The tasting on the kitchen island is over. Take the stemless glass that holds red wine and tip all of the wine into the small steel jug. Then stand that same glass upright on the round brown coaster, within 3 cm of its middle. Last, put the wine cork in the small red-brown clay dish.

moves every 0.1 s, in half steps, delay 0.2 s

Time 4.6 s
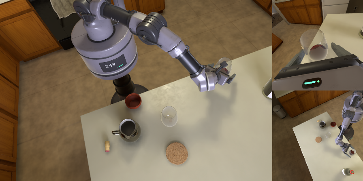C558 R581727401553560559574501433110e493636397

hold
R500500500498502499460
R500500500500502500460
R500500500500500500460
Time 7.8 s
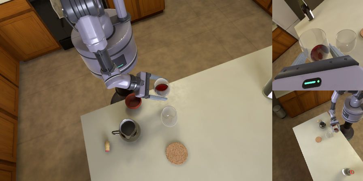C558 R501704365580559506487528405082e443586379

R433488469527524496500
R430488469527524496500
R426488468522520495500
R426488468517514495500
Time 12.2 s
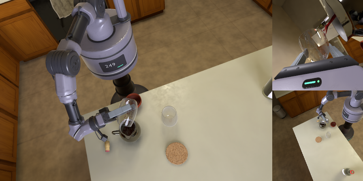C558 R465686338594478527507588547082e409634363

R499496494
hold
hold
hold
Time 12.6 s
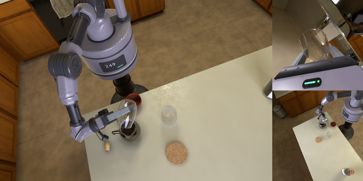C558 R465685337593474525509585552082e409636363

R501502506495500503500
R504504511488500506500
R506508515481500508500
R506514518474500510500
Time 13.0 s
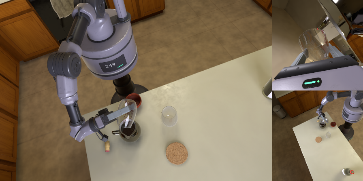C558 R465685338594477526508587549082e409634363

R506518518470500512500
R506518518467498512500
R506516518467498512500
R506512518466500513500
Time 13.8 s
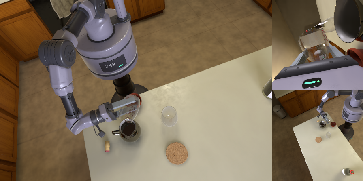C558 R469691345595507530492600502082e410618364

R528496479467498512500
R536496472467498512500
R542498464467500512500
R547498458467500512500
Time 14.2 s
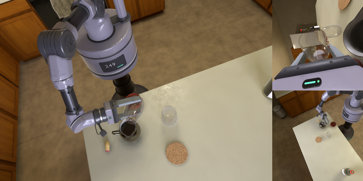C558 R474691341593521529484597479082e414611365

R554496449466498511500
R558496441466498511500
R563500435466500511500
R566504432466500511500
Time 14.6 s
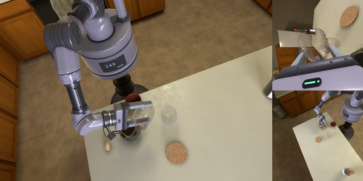C558 R485690331590536524478586455082e423606366

R563508432464500509500
R557516433464500509500
R550528438464500509500
R544538443464502509500
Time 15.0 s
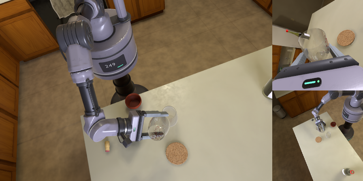C558 R499692316586548515473570433082e432607366

R539552449464502509500
R532560454465500508500
R524562461465500508500
R518560468462500508500
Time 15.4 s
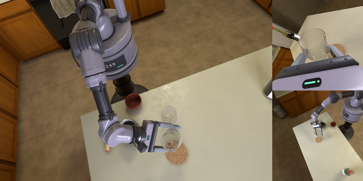C558 R509701304583556503470548417082e440615365

R512552479462500508500
R505544484465502508500
R500530490468502508500
R498520496472500509500
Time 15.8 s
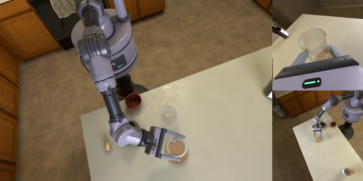C558 R513714297579560488469522407082e444622365

R498510499479500506500
R498504499486500504500
R500502500493500502500
hold
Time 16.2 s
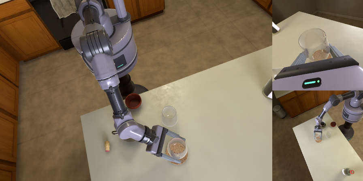C558 R513717296576560476468502405082e446619366

hold
hold
hold
hold
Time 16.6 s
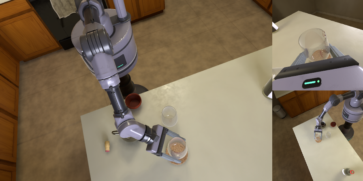C558 R513718296576560475468500405082e447619366

hold
R500502500
R500514500
R500526500
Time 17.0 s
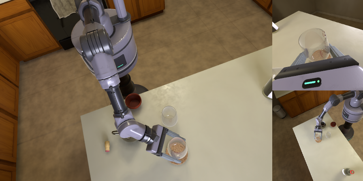C558 R513718296576560475468500405082e447619366

R500530500
R498526499
R499522502
R500516500500502500528
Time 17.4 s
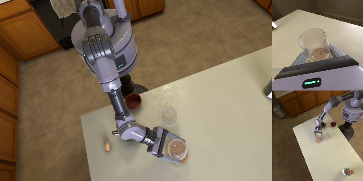C558 R513723296576560475469500405082e447623366

R500510500
hold
hold
hold
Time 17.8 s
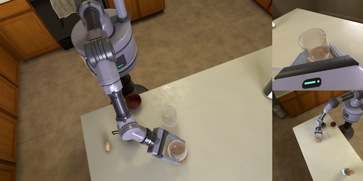C558 R513726296576560475468500405082e447626365

hold
hold
hold
R488488506
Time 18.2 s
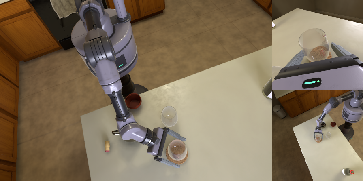C558 R513726296576560475468500405110e447626365

R474474510
R459458513
R449444515503502503500
R448434517508508506500
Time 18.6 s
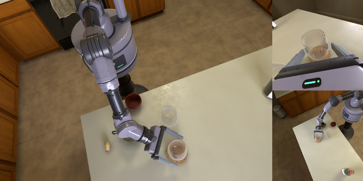C558 R509722298576560474468500405110e445622365

R449426515514514511500
R463426511519518515500
R474432507520518516500
R475438503520518516500
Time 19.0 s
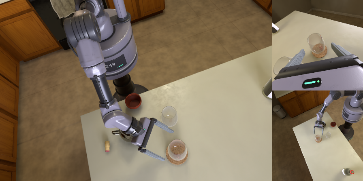C558 R498707301570566472459504409110e440603369

R469446500520520516500
R450460501520522516500
R433472503522522518500
R423486502522522518500
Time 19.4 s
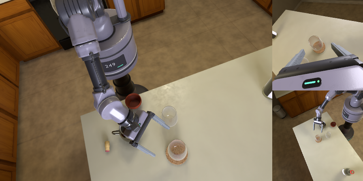C558 R489693302556579473443513419110e439586378

R419498504520522519500
R417502504522522520500
R417504504522522520494
R417504504522524520500
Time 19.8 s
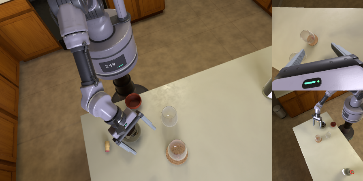C558 R474692303543587477430516430110e435583380

R418502506522524520471
R417502504522522520500
R417502504520522519460
R417504504520524519460
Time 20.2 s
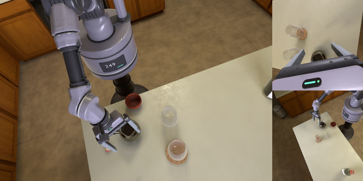C558 R456692304527595486417516446110e431582379

R418506506522524520460
R420516507522524520460
R427528508522522518471
R439546505522522518500
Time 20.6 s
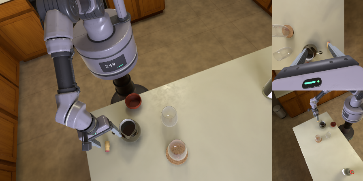C558 R438693305513599498407512464074e427586376

R455564505520522519500
R473576504516518518500
R486576504513514513500
R493560502506508508500
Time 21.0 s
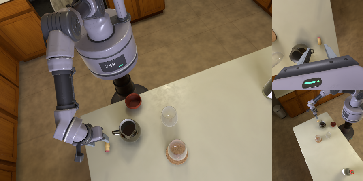C558 R426707307501599514402503483056e425602368

R497542500
R500522500
hold
hold
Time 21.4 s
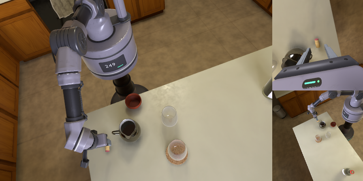C558 R425716307498598518401500486056e425611365

hold
R499514502500502500500
R499532502500504500500
R499546502500504500500
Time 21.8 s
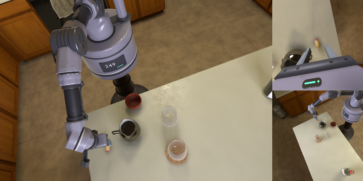C558 R425717307498598517401500487056e425611365

R499554504500504500500
R498550506
R499538504
R500530503
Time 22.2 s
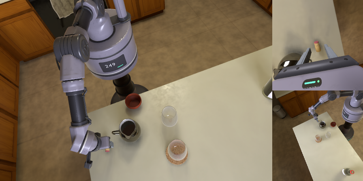C558 R425727308498598518401500490056e425617363

R499524504
R499514502
hold
R500500500500502500500
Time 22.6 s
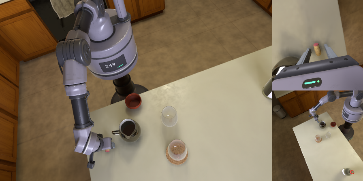C558 R425734309498598518401500490056e425622363

R500500500500502500460
R500500500500500500460
R500500500500500500460
hold
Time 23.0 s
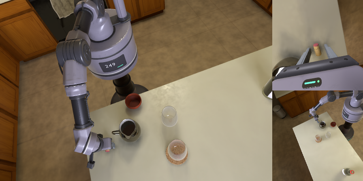C558 R425734309498598518400500490056e425622363

hold
R500500500500500500471
hold
hold
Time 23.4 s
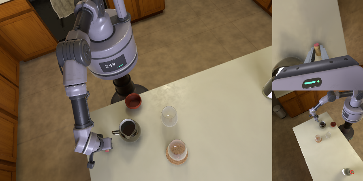C558 R425734309498598518400500490022e425622363

hold
hold
R500480500
R500458500
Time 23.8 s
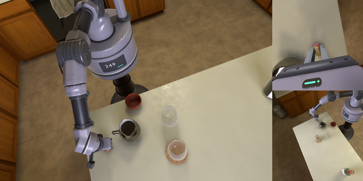C558 R425734309498598518400500490022e425622363

R500434503500498500500
R500418503503494500500
R504406508504490501500
R510404519506486502500
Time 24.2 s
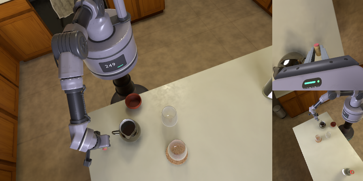C558 R425723309498599517401500489022e425614364

R526422544506484502500
R543448571507484501500
R553470584507484501500
R555484588506484502500
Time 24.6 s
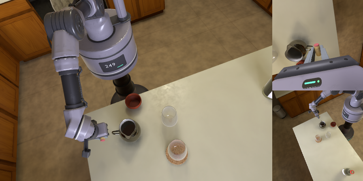C558 R429704316495598518402499479022e427598370

R556492589507486501500
R556496592507486501500
R555502591507484501500
R556506589507484501500
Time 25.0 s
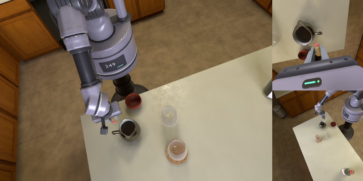C558 R441701335492598520405499467022e435583379

R556516587507484501500
R553528584504486501500
R543544571504488501500
R532554552504492498500
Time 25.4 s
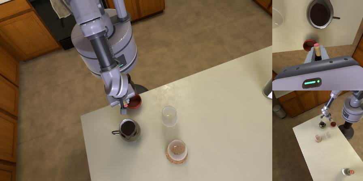C558 R453704355488597523410499456022e444577386

R520552529501496498500
R507540513501498498500
R502522504
hold
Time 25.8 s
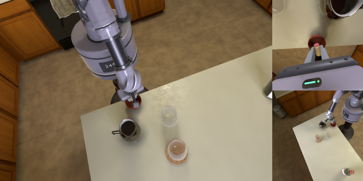C558 R459715364486596524413499451022e451580386

hold
hold
R499514502
R497528503
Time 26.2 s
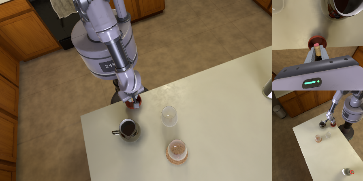C558 R459716365487596524413500451022e452582385

R497538503
R497542503
R499538504
R499528504
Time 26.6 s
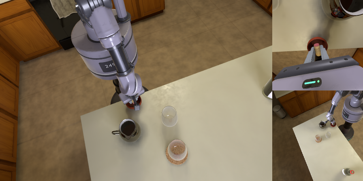C558 R459723365486596525413500451022e453586383

R497522503
R497518503498500499510
R500510500
hold
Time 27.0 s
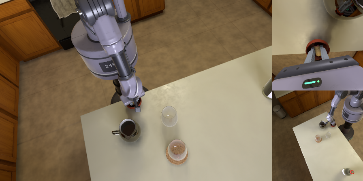C558 R458729366487596524413500451022e454591380

hold
hold
hold
hold
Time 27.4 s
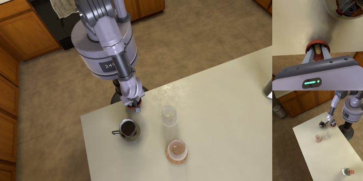C558 R458730366487596524413500451032e454592379

hold
R501486498
R502468494
R505450491
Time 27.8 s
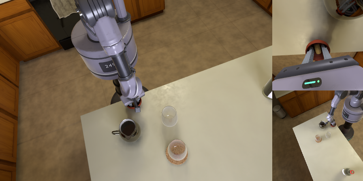C558 R458730366487596524413500451032e454592379

R506438489500500500540
R507426488502500501540
R507418488502500501540
R506424489502500501540
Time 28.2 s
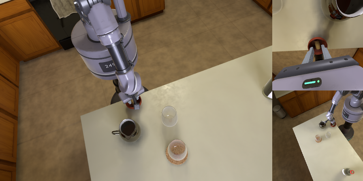C558 R460718364487596523413500451032e452584384

R503434493502500501540
R504450495502500501537
R504468495
R503484497
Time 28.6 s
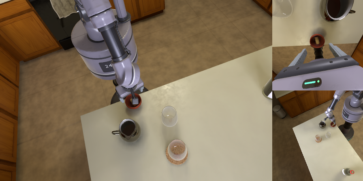C558 R461701362487596523413500451102e449574391

hold
hold
hold
hold
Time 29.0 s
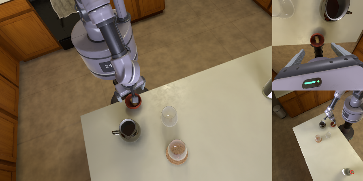C558 R461698361487596524413500451110e449573393

hold
hold
hold
hold
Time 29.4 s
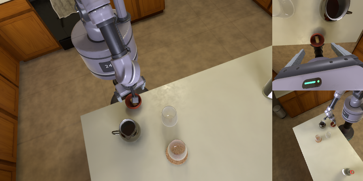C558 R461698361486596524413500451110e449573393

hold
hold
hold
hold
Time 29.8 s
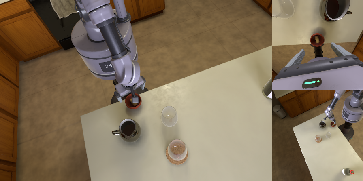C558 R461698361486596524413500451110e449573393

hold
hold
hold
hold
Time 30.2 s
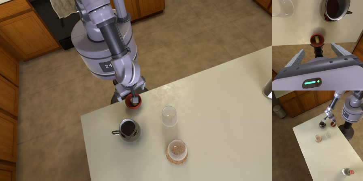C558 R461698361486596524413500451110e449573393

done
